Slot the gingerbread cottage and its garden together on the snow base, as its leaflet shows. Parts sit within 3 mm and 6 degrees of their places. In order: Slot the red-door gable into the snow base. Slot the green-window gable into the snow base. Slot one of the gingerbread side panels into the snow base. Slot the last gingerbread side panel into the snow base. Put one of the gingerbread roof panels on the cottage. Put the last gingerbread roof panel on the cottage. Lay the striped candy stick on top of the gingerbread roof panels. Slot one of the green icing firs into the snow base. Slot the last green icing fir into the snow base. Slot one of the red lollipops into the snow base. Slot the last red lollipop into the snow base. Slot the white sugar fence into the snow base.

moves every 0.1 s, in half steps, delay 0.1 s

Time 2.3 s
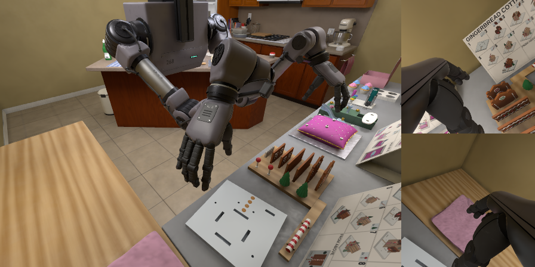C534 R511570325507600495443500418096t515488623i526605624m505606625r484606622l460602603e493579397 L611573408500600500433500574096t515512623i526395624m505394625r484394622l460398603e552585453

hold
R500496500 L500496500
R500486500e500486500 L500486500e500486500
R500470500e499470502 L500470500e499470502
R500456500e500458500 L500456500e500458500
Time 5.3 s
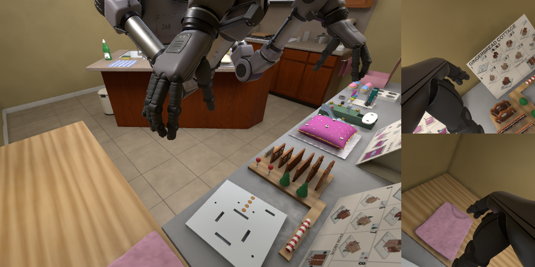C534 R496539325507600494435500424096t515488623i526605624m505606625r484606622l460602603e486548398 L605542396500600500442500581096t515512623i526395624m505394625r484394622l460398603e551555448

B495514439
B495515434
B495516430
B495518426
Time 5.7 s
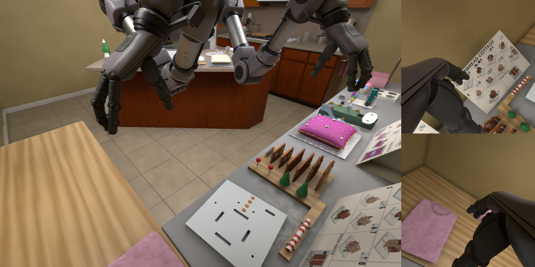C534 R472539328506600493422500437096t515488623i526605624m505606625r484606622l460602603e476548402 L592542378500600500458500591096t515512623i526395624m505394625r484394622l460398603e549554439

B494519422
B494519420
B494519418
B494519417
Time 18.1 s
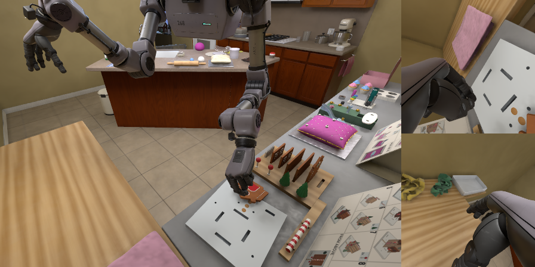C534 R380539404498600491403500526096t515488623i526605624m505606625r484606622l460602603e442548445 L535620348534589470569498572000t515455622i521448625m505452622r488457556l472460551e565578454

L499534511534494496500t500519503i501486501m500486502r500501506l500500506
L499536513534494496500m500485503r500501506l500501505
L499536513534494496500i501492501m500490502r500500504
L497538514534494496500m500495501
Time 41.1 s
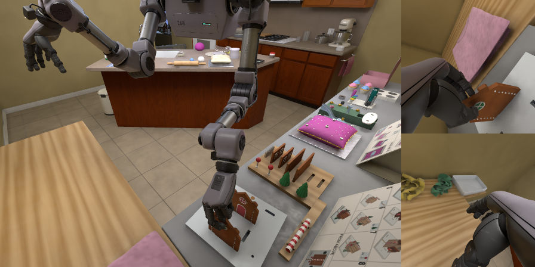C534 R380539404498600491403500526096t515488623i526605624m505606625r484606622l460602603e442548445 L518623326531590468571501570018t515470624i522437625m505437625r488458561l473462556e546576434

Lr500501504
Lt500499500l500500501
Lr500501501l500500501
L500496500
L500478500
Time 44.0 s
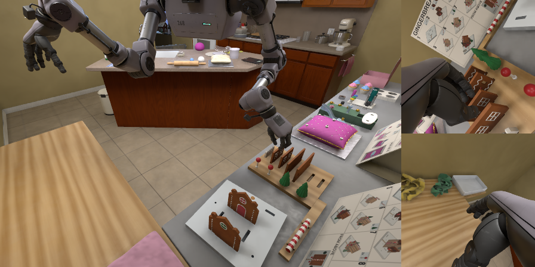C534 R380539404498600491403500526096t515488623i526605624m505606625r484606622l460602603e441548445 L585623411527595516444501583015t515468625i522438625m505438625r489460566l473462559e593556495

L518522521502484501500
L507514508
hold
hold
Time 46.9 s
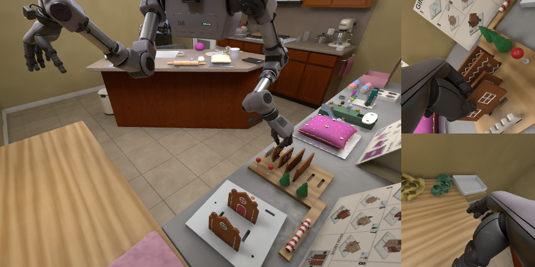C534 R380539404498600491403500526096t515488623i526605624m505606625r484606622l460602603e441548445 L590627417523595520433500574002t515461624i521444626m505444625r489460559l473462554e595555496

hold
L499498497r500499498l500499498
L490486490
L479472479
L465462460r500499499l500499499
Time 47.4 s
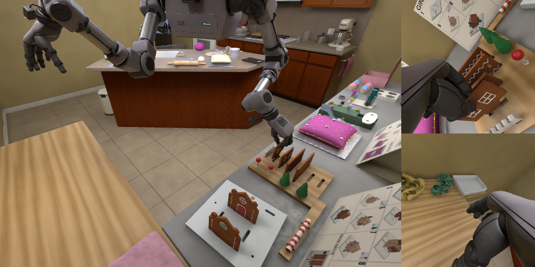C534 R380539404498600491403500526096t515488623i526605624m505606625r484606622l460602603e442548445 L589626416523595521433500574002t515461624i521444626m505444625r488458556l473461552e594555496

L457454442
L452452426
L458456418
L465462410498500499500
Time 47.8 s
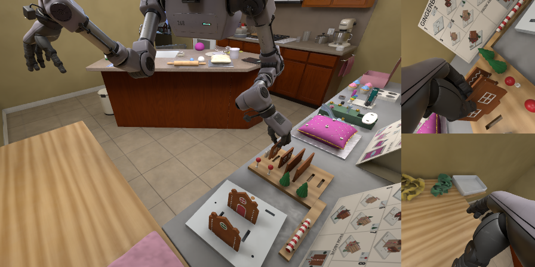C534 R380539404498600491403500526096t515488623i526605624m505606625r484606622l460602603e442548445 L580617405523595520433500574002t515461624i521444626m505444625r488457555l472460551e588564487

L471466404
L476476402
L480484400500502500500
L480490395
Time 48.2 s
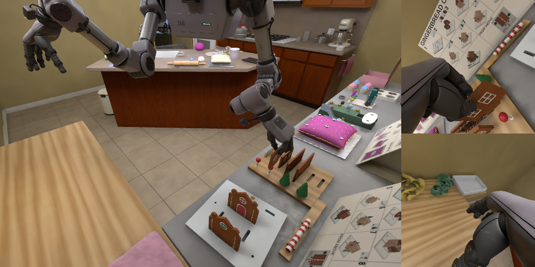C534 R380539404498600491403500526096t515488623i526605624m505606625r484606622l460602603e442548445 L573610385523595520433501574002t515461624i521444626m505444625r488457555l472460551e581573467

L478498399
L475508397
L471516399497500501500
L466522404
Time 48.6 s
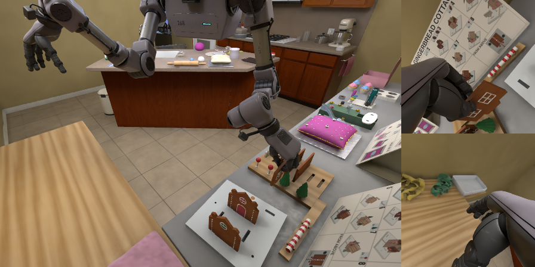C534 R380539404498600491403500526096t515488623i526605624m505606625r484606622l460602603e442548445 L568609362523595520434500575002t515461624i521444626m505444625r488457555l472460551e572576446

L461526410497502501500
L453532410
L449534415496502500500
L441538424
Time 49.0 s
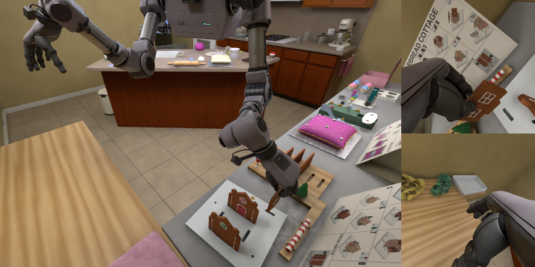C534 R380539404498600491403500526096t515488623i526605624m505606625r484606622l460602603e442548445 L560615341523595519434500575002t515461624i521444626m505444625r488457555l472460551e557574429

L436542430496502500500
L435542444
L444536465
L458534486
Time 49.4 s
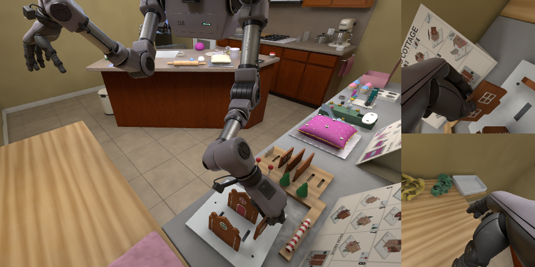C534 R380539404498600491403500526096t515488623i526605624m505606625r484606622l460602603e442548445 L547623326523596518434502575002t515461624i521444626m505444625r488457555l472460551e541568415

L472528501497502501500t505468484i498520491l500499500
L485516506
hold
hold
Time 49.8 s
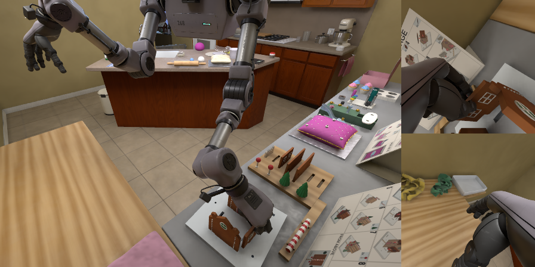C534 R380539404498600491403500526096t515488623i526605624m505606625r484606622l460602603e442548445 L540629325523596517435503576002t515461624i521444626m505444625r488457555l472460551e535565412

hold
L494500506498500499500
L491500509
L489502508498498499500
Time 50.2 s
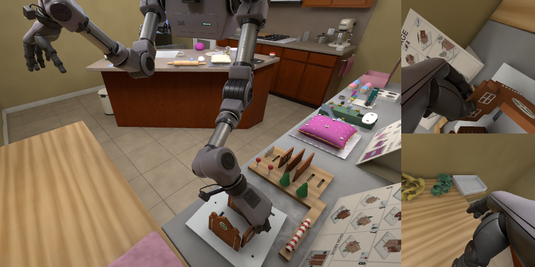C534 R380539404498600491403500526096t515488623i526605624m505606625r484606622l460602603e441548445 L539629326524596516435503576002t515461624i521444626m505444625r488457555l472460551e535566413

L491500500500496500500
L491500500500490500500
L494500503501486498500
L494502506501488498500
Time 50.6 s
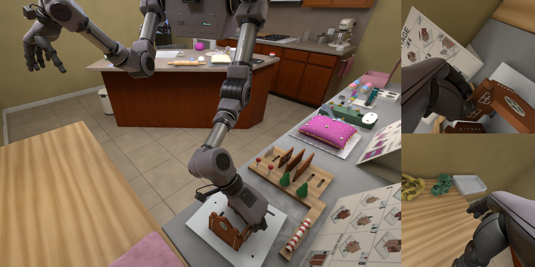C534 R380539404498600491403500526096t515488623i526605624m505606625r484606622l460602603e442548445 L537629326523596517431504572002t515461624i521444626m505444625r488457555l472460551e533565413

L497502505500492500500
L499506502
L500510500
L500510500
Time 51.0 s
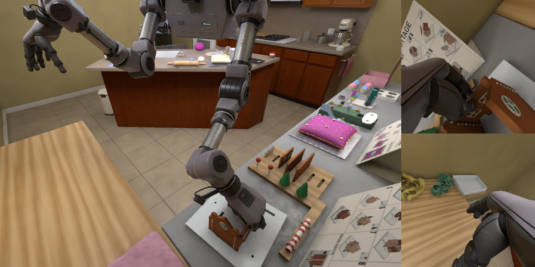C534 R380539404498600491403500526096t515488623i526605624m505606625r484606622l460602603e442548445 L537630327523596518428504569002t515461624i521444626m505444625r488457555l472460551e531564412

L500508500
L500506500
hold
hold
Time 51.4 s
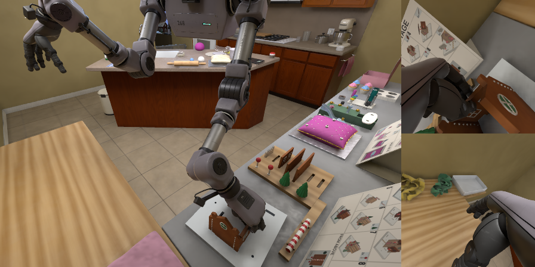C534 R380539404498600491403500526096t515488623i526605624m505606625r484606622l460602603e442548445 L537632327523596518428504569002t515461624i521444626m505444625r488457555l472460551e531564411

hold
L500504500
L500510500
L500510500
L500506500t503475489i499515493m500512494
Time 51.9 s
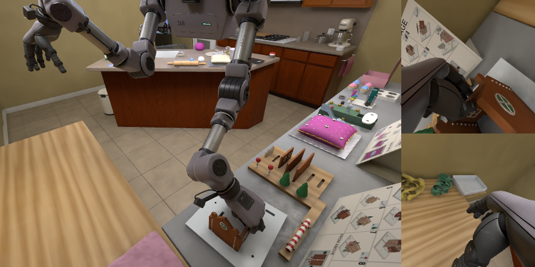C534 R380539404498600491403500526096t515488623i526605624m505606625r484606622l460602603e442548445 L537633327523596518428504569002t515461624i521444626m505444625r488457555l472460551e531563411

Lt501491497i500505498m500504498
L500502500t500501500i500499500m500499500
hold
Li500499500m500499500
Lt500500499
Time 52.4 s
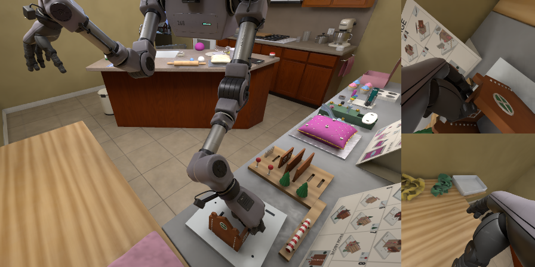C534 R380539404498600491403500526096t515488623i526605624m505606625r484606622l460602603e442548445 L537634327523596518428504569006t515463624i521442626m505443625r488457555l472460551e531563410

Lt500502500i500497500m500497500
Lt500506500i501495500m500494500r500501503l500501502
Lt500507500r500501505l501502505
Lt500504500i500498500m500498500r500501505l501503505
Lr500501505l500502506
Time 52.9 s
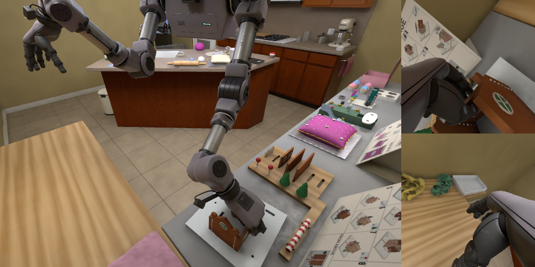C534 R380539404498600491403500526096t515488623i526605624m505606625r484606622l460602603e441548445 L537634327523596518428504569015t515468624i522437626m505437625r488458558l472461553e531563410

Lr500501505
Lr500501505l500500503
hold
hold
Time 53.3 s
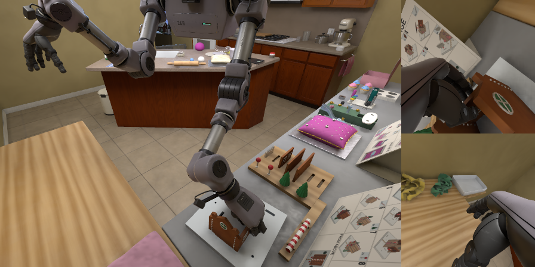C534 R380539404498600491403500526096t515488623i526605624m505606625r484606622l460602603e441548445 L537634327523596518428504569016t515469624i522437626m505438625r489459564l473463559e531563410

L500480500
L501456503
L509436512
L518426526t500499500i500501500
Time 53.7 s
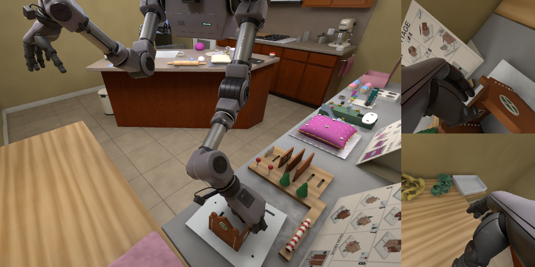C534 R380539404498600491403500526096t515488623i526605624m505606625r484606622l460602603e441548445 L537629327523596518428504569016t515469624i522437626m505438625r489460566l473463559e532564412

L535434549503500499500
L548454570504502497500
L558472582504504497500
L561482584504504497500
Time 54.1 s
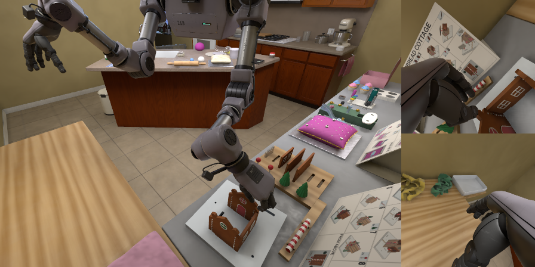C534 R380539404498600491403500526096t515488623i526605624m505606625r484606622l460602603e441548445 L544615337523596518428504570015t515468624i522438626m505438625r489460566l473463559e540572424

L564482583504504497500
L562482582505502496500
L562486582505502496500
L563494585505502498500
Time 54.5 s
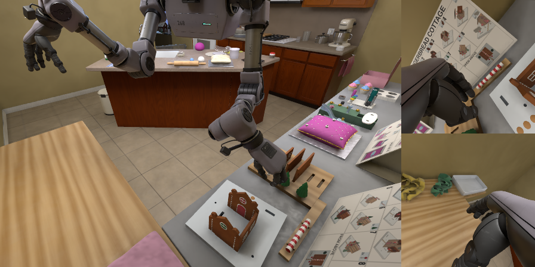C534 R380539404498600491403500526096t515488623i526605624m505606625r484606622l460602603e441548445 L557611355525595519431504572015t515468624i522438626m505438625r489460566l473463559e555577440

L563502585505502498500
L563508585505502498500
L558516582
L559520583504502497500
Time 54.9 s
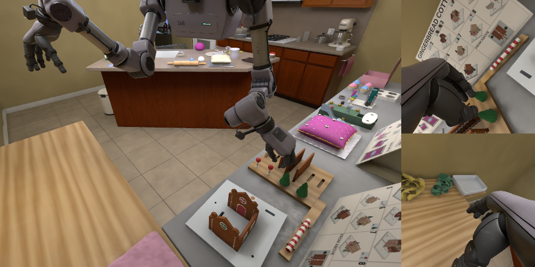C534 R380539404498600491403500526096t515488623i526605624m505606625r484606622l460602603e441548445 L571611374527594521432503573015t515468624i522438626m505438625r489460566l473463559e573576456

L560526586
L558528582504500500500
L558532582504500500500
L555534578
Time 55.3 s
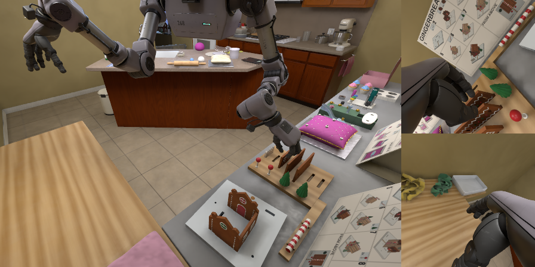C534 R380539404498600491403500526096t515488623i526605624m505606625r484606622l460602603e441548445 L584616392528593523433502574015t515468624i522438626m505438625r489460566l473463559e591567472

L547534572503500499500
L541530559
L525528537
L514524519
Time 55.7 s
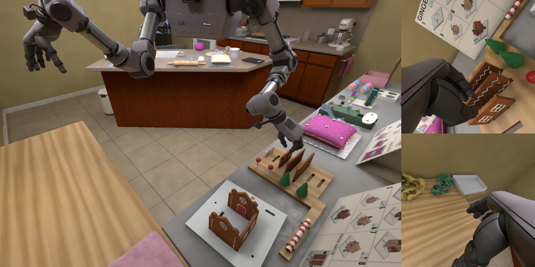C534 R380539404498600491403500526096t515488623i526605624m505606625r484606622l460602603e441548445 L594623407528593525433501574015t515468624i522438626m505438625r489460566l473463559e601556484

L504516509
hold
L500500500
hold
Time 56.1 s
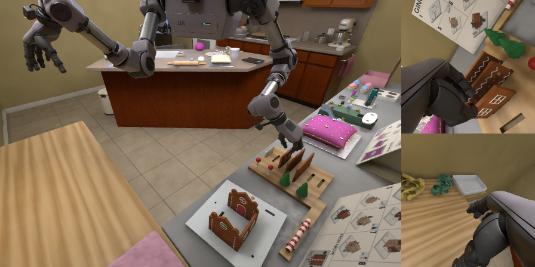C534 R380539404498600491403500526096t515488623i526605624m505606625r484606622l460602603e441548445 L596627410528593525433500574015t515468624i522438626m505438625r489460566l473463559e601555486

L500502500503502499500
L500510500
L498520499
L498526499
L500526500
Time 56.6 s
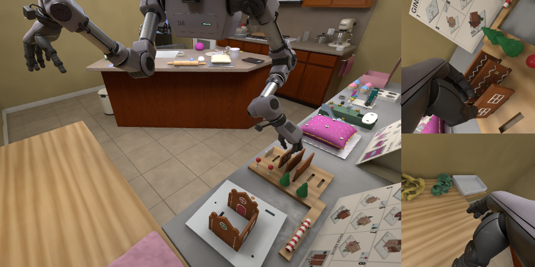C534 R380539404498600491403500526096t515488623i526605624m505606625r484606622l460602603e442548445 L596629410529592526434500575015t515468624i522438626m505438625r489460566l473463559e600557486

L500522500
L500516500
L500508500
hold
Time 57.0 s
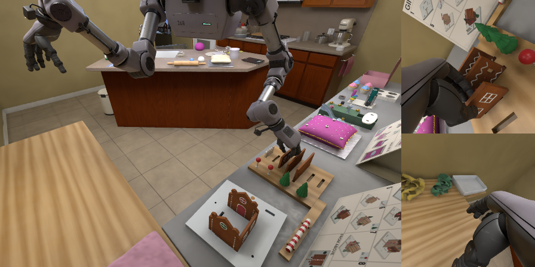C534 R380539404498600491403500526096t515488623i526605624m505606625r484606622l460602603e442548445 L596634410529592526434500575015t515468624i522438626m505438625r489460566l473463559e597559486

hold
Lt500499500i500503500m500502500
Lt500496500i499506500m500505500
Li499506500
Lt500496500i499507499m500505500
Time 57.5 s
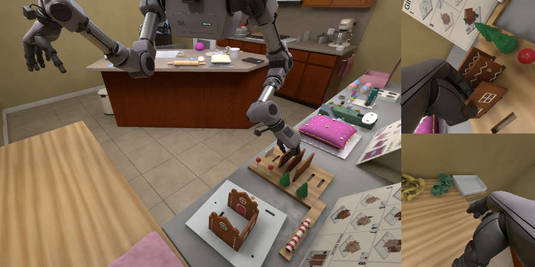C534 R380539404498600491403500526096t515488623i526605624m505606625r484606622l460602603e442548445 L596634410529592526434500575010t515466624i521442626m505441625r489460566l473463559e597559486

Lt500496500i499507499m500505500
Lt500501500i500502499m500505500
Lm500505500
L500492500t501490497i500505498m500503498
